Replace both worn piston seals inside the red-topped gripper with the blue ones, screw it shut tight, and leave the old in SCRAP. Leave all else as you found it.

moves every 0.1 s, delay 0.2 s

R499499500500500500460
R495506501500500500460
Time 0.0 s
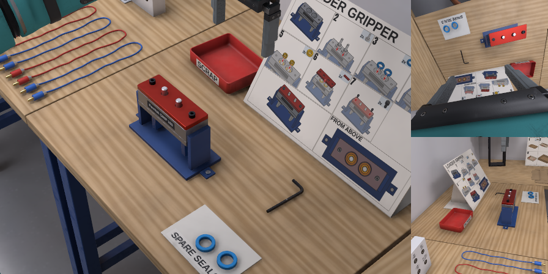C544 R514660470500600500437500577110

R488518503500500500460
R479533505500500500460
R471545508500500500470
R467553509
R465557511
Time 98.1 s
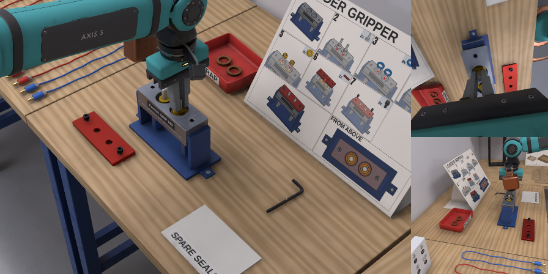C544 R486711485500600500423500437010

R499499499
hold
R499499499500500499526
hold
hold
hold
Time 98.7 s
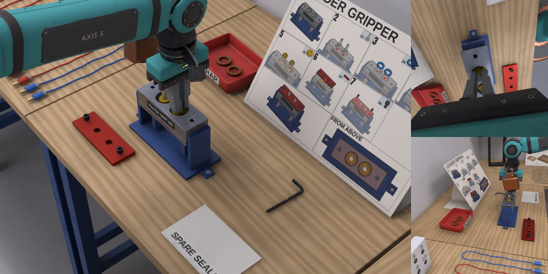C544 R486712485500600500423500437032

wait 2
R500488499501500500538
R498476500
R489467501
R477468504500500500500
R460479507
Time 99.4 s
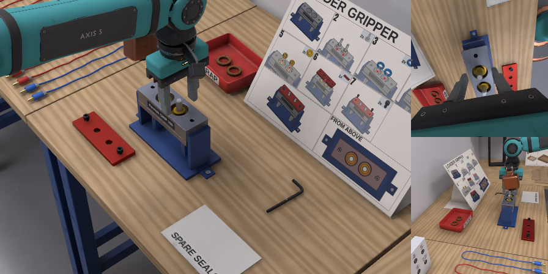C544 R486709485500600500423500437064

R448491509
R441504510
R441515510
R446527509
R453538508
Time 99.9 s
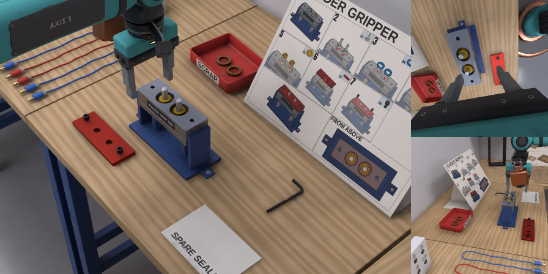C544 R469701488501600500423500437074

R460546506
R467549506
R474543504
R481534503
R488519501
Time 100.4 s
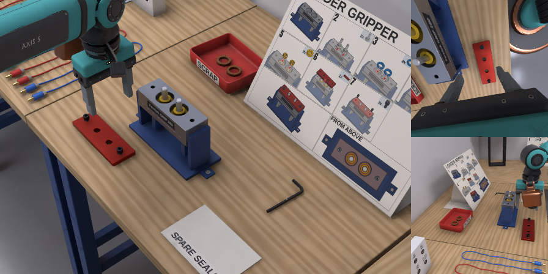C544 R450717492501600500423500437074

R494509500
hold
hold
hold
hold
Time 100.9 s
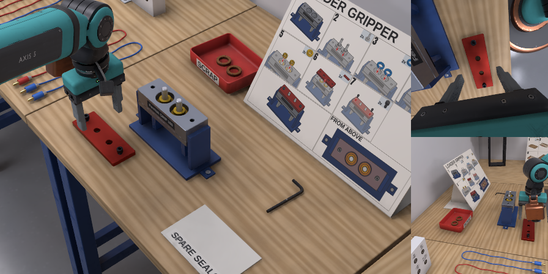C544 R445726493500600500423500437074

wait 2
R499509500
R499519500
R499529500
R499531499
R499527499
R499521499
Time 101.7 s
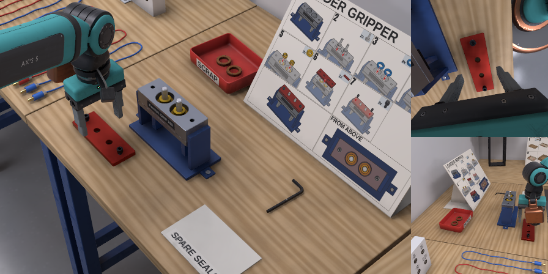C544 R445733493500600500422500437074

R500511500
hold
R500500499
hold
hold
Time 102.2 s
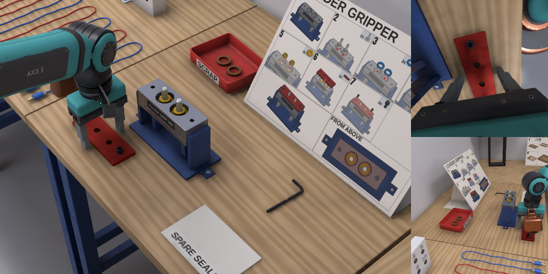C544 R445740493500600500423500437074

R499499499500500500460
R499499499500500500460
R499499500500500500460
R500499500500500500460
R500499500500500500490
R500499499500500500490
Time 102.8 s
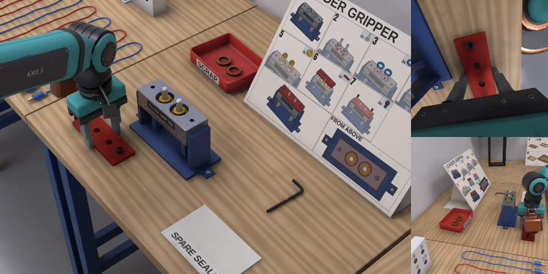C544 R444740493500600500423500437056

R499499499500500500490
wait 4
R500488499
R502475498
R509461495
R516453491
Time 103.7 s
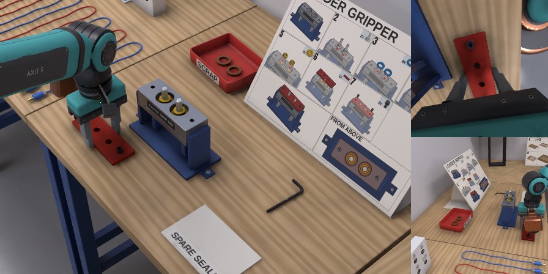C544 R445737493500600500423500437056

R524449487
R529448484
R532448483
R534449483
R538452487
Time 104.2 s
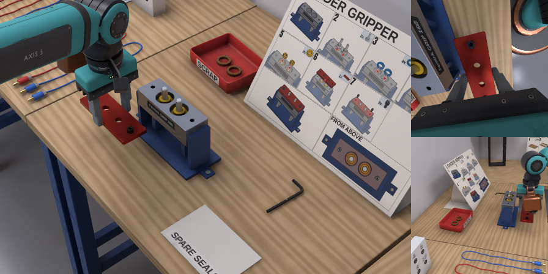C544 R454716488499600501423500437056

R543458492
R548473502
R550488510
R543501515
R533506514
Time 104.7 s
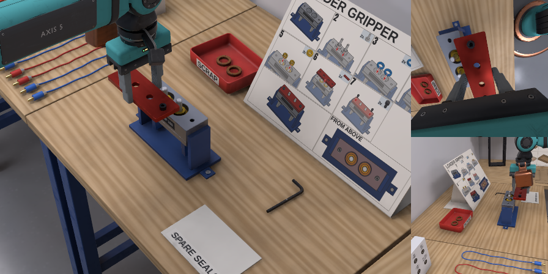C544 R471701485499600501423500437056

R518505509
hold
hold
hold
hold
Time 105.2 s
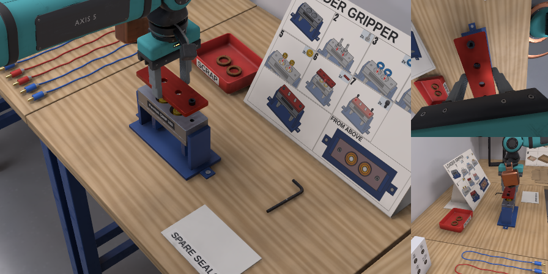C544 R482703490500600500423500437056

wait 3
R500502499
R500506499
R500509499
R499510500
R499511499
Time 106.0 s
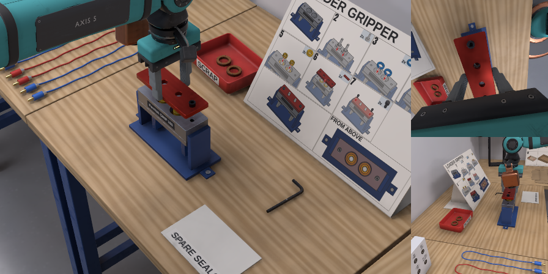C544 R482705490500600500423500437056

R499512499
R499511499
R499509500
hold
hold
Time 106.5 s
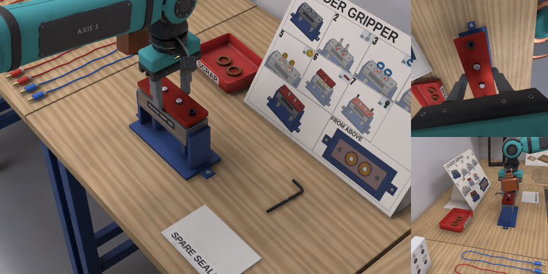C544 R482711490500600500423500437056

hold
hold
R500499499500500500510
hold
hold
hold
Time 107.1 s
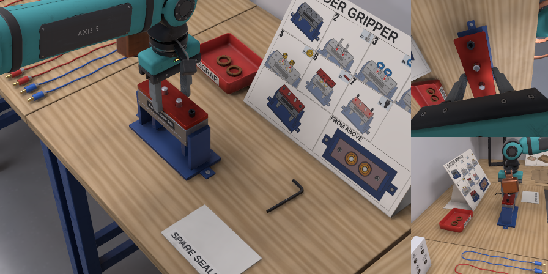C544 R482712490500600500423500437066

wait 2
R504495493
R509491487
R516490478
R520494473
R522498472
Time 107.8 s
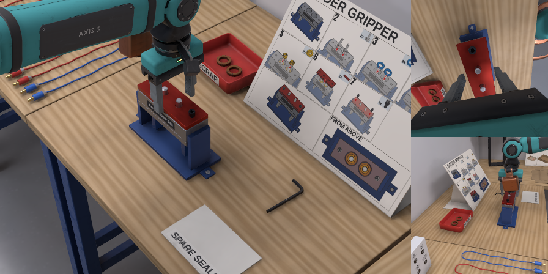C544 R484710486500600500423500437066

R520500475
R513500483
hold
hold
hold
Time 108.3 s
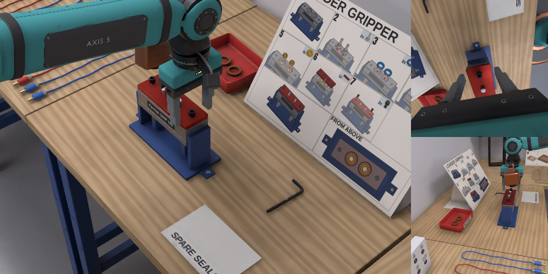C544 R492710477500600500423500437066

R499499500500500500460
R499499500500500500460
R499499500500500500460
R499498499500500500464
hold
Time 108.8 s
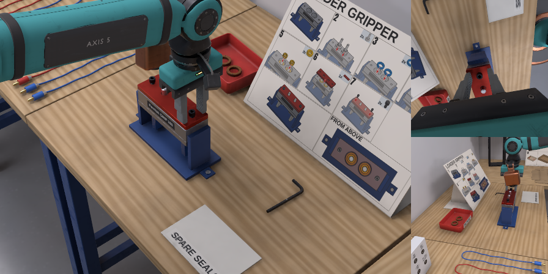C544 R492710477500600500423500437017

hold
hold
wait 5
R500498499500511499500
R500499499500523499500
R500499499500541500500
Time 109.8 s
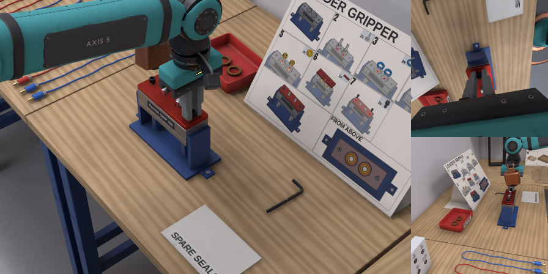C544 R492709477500600500422500437012

R499499499500553500500
R499499499500561500500
R499499499500564499500
R499499499500565500500
R499499499500565500500
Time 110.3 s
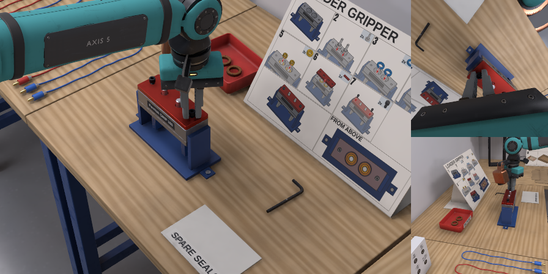C544 R492709477500600500400500500012

R499499499500564500500
R499498499500560499500
R499498499500543499500
hold
hold
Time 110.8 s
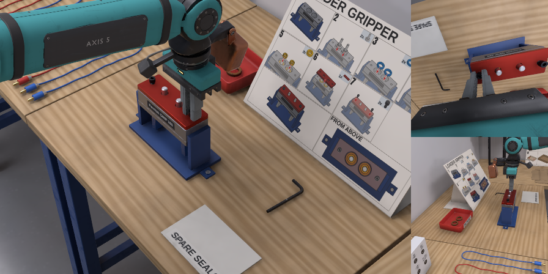C544 R492709477500600500442500581012

hold
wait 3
R500500500
hold
hold
hold
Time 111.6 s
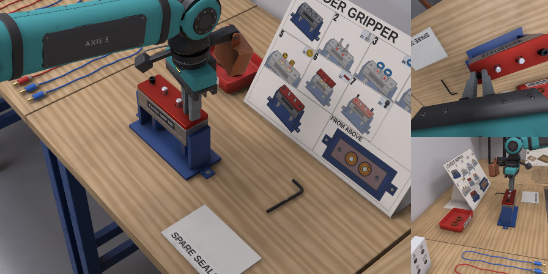C544 R492709477500600500451500587012

hold
R499499499500500500510
R499499499500500500503
R502499501
R509499505
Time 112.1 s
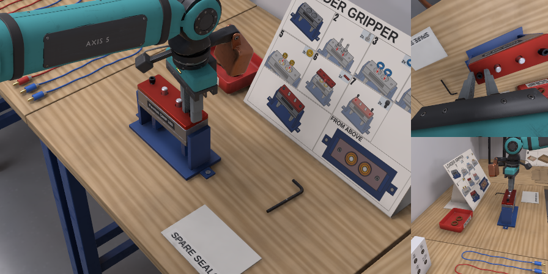C544 R492709477500600500451500587022

R508499507
R500499505
R488499499
R481499492
R482499490
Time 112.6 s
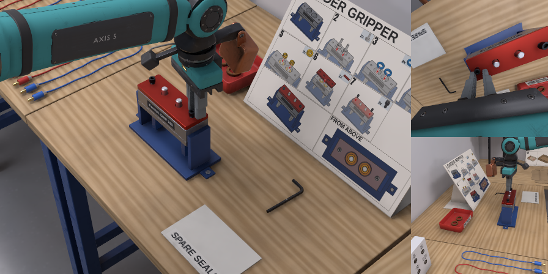C544 R493710479501600500451501587016

R489498490
R501499494
R511499500
R516499506
R516499510
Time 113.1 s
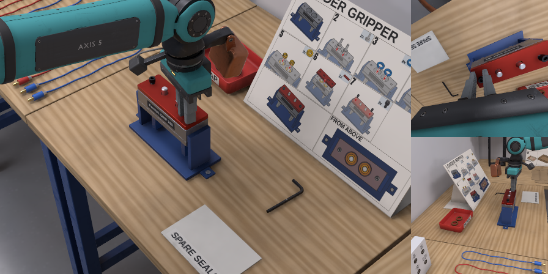C544 R490709476500600500451500587016

R508499509500501500500
R497499505
R487499499
R481499492
R483499490
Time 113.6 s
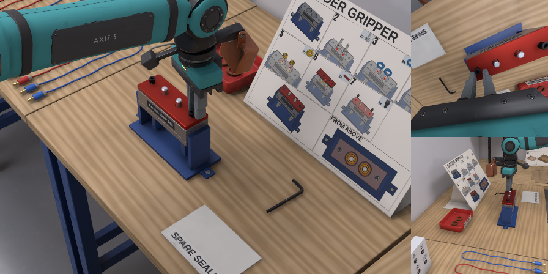C544 R494709479500600500451500587016

R489499490
R501499494
R512499500
R517499506
R516499510
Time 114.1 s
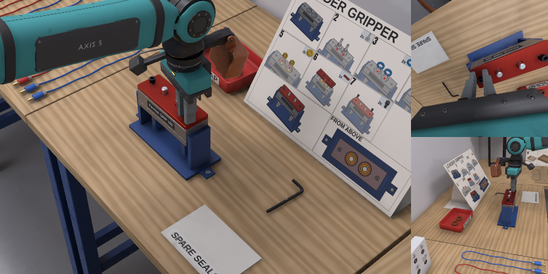C544 R490709476500600500451500587016

R508499508
R497499505
R487499499
R481499493
R483499490
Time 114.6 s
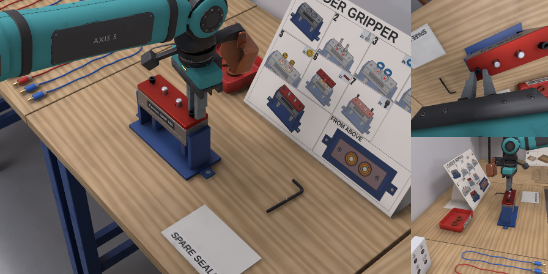C544 R493710479500600500451500587016

R490499490
R501499494
R512499500
R516499506
R516499510
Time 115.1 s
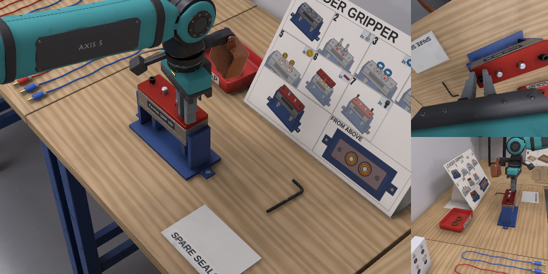C544 R490710476500600500451500587016

R508499509
R498498505
R487498499
R481499492
R482499490
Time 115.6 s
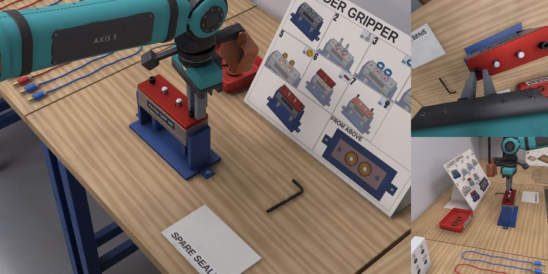C544 R494710479500600500451500587016

R489499490
R501499494
R512499500
R517499506
R516499510
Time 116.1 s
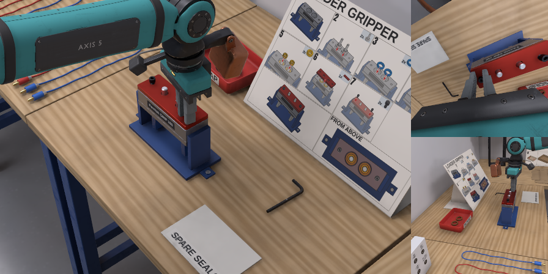C544 R490709476500600500451500587016

R508499509
R497499505
R487499499
R481499492
R483499490
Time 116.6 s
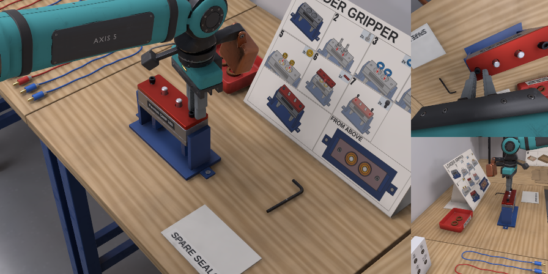C544 R494710479500600500451500587016

R490498490
R501499494
R512499500
R516499506
R516499510
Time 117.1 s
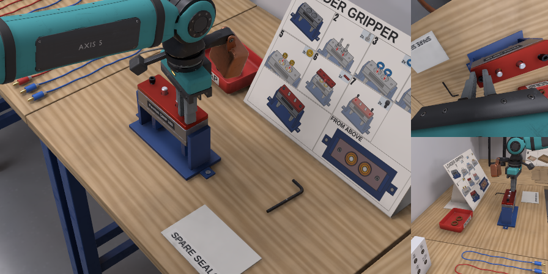C544 R490709476500600500451500587016

R508499508
R497499505
R487499499
R481499493
R483499490
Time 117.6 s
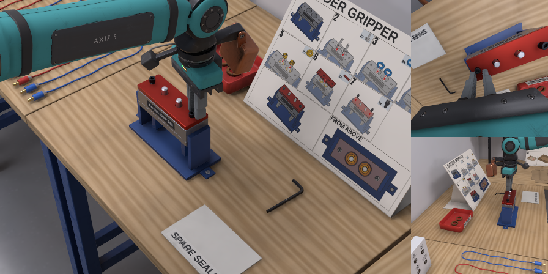C544 R494709479500600500451500587016

R489499490
R501499494
R512499500
R517499506
R516499510
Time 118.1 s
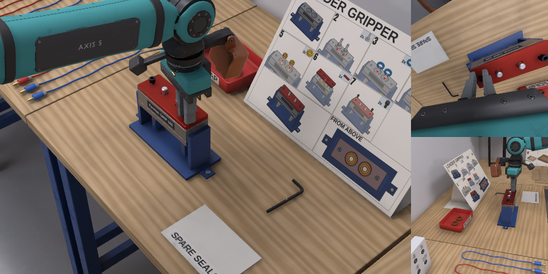C544 R490709476500600500451500587016

R508499508
R497499505
R490499499
R490499495
R493499494
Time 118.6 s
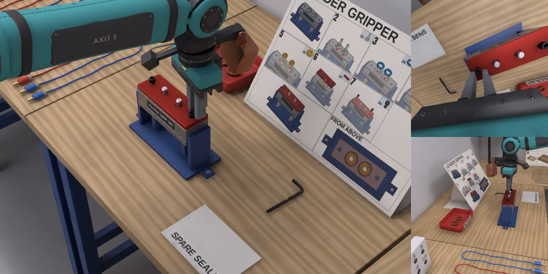C544 R493710479500600500451500587016

hold
hold
hold
hold
R499499499500511500485
R499499499500525500500
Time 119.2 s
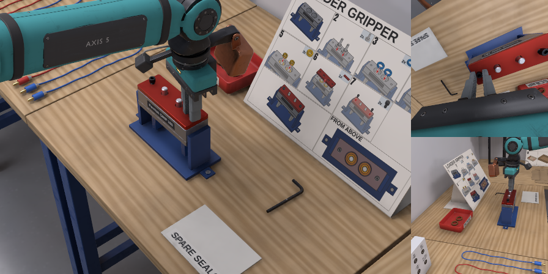C544 R492710477500600500451500587015

R499499500500544500500
R499499500500558500500
R499498500500566500500
R499498500500565500500
R499498500500546500500
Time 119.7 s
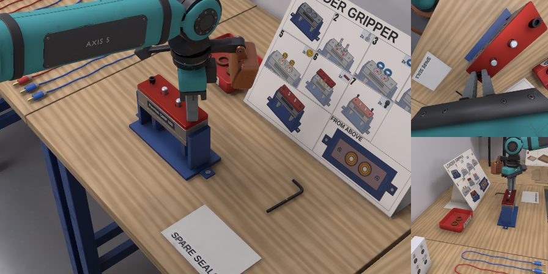C544 R492710477500600500513500599012

R499498500500524500500
hold
hold
hold
R499498500500500500510
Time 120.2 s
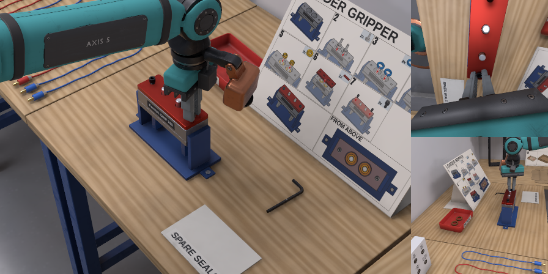C544 R492710477500600500551500586012

R499498500500500500503
R500499499
R506499495
R510499493
R508499498
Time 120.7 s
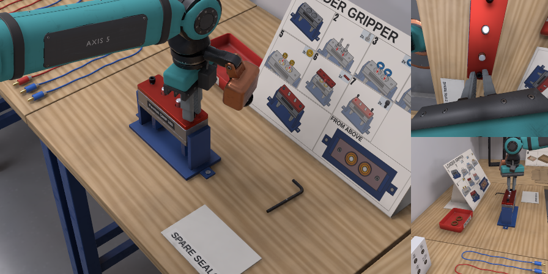C544 R492709477500600500551500586015

R499499505
R488499510
R482499511
R484499507
R489499500
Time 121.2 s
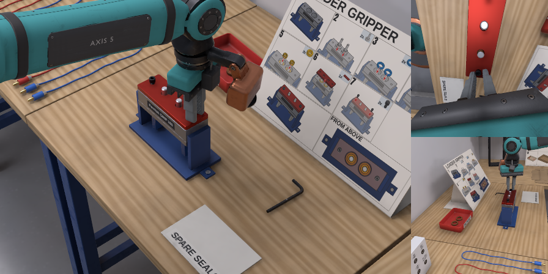C544 R492709478500600499551501586016

R500499493
R509499488
R516499489
R516499491
R509499499
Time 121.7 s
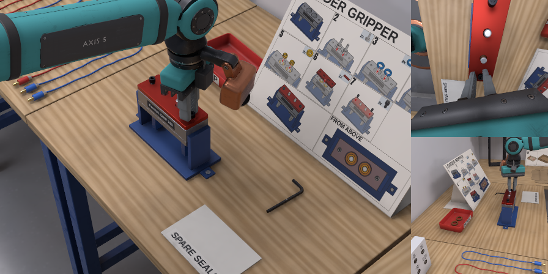C544 R491709477500600500551500586016

R499499507
R488499512
R482499511
R483499507
R488499501
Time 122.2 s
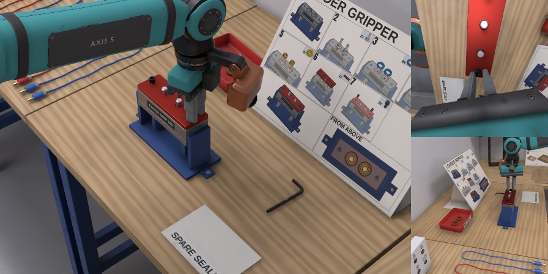C544 R493710477500600499551501586016

R500499493
R509499488
R516499488
R515499491
R506499497
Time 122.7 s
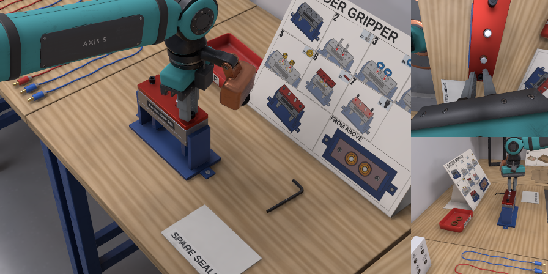C544 R491709477500600500551500586016

R495499504
R491498506
hold
R498499500
hold
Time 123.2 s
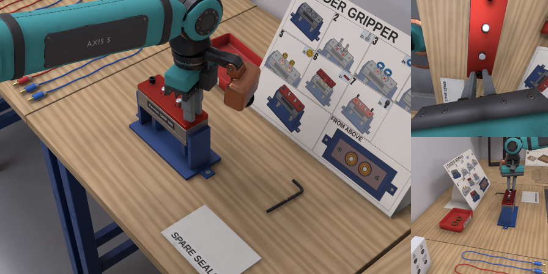C544 R492709477500600500551500586015

hold
R499499500500511500485
R499499500500524500500
R499499500500543500500
R499499499500494500500
R499499499500480500500
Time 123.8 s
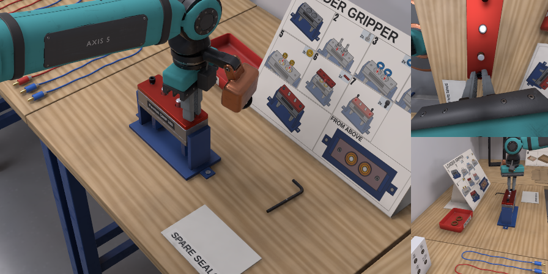C544 R492709477500600500560500580012

hold
hold
hold
hold
hold
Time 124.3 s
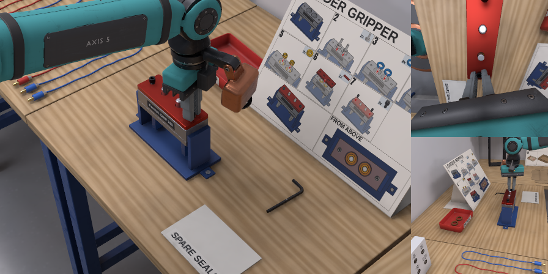C544 R492709477500600500556500583012

hold
R500499499500500500512
hold
hold
R499499500
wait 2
R499494500500491500500
R498488501500480500500
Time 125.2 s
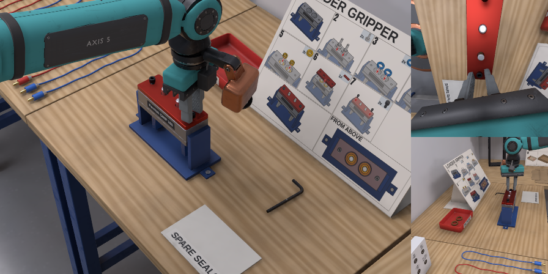C544 R492709477500600500556500583024

R497484502500465500500
R496484503501455500500
R491488509501448500500
R486493516500446500500
R481497522500446500500
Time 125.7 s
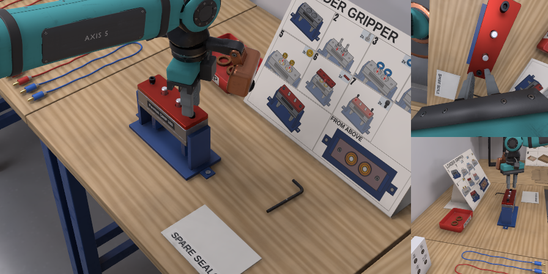C544 R491705478500600500525500597024

R480498524500446500500
R479498524501446500500
R479498524501445500500
R478499525501446500500
R479500525500446500500
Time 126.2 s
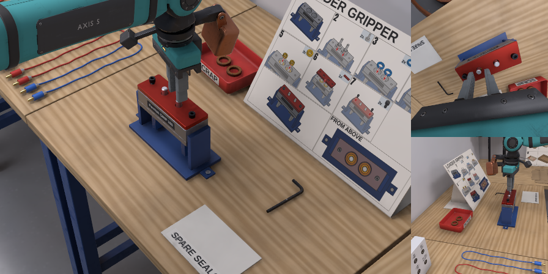C544 R483704488500600500440501580024

R480501524500446501500
R482502521500446501500
R484502519500446501500
R485503517501446500500
R489506512501445500500
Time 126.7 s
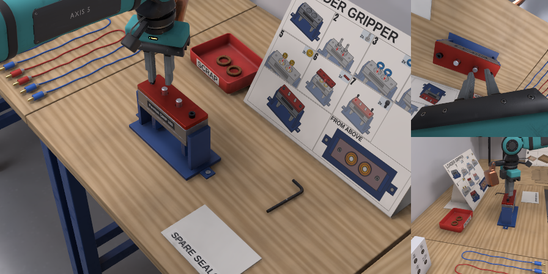C544 R475704498500600499401500511024

R494509506500446501500
R498511501500446501500
R499511500500449501500
R499507499500464500500
R499503499500481500500
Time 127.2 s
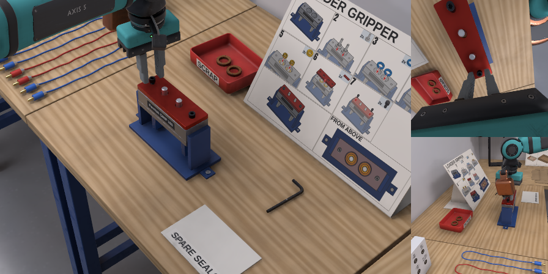C544 R472707502500600500419500442024

hold
hold
hold
R500499499500511500476
R500499499500524500500
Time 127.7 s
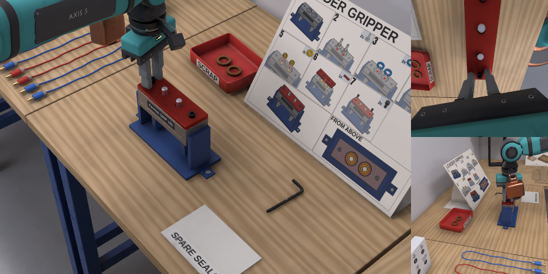C544 R472709502500600500442500419024

R500499499500541500500
R500499499500553500500
R500499499500562499500
R500499499500565499500
R500499499500565499500
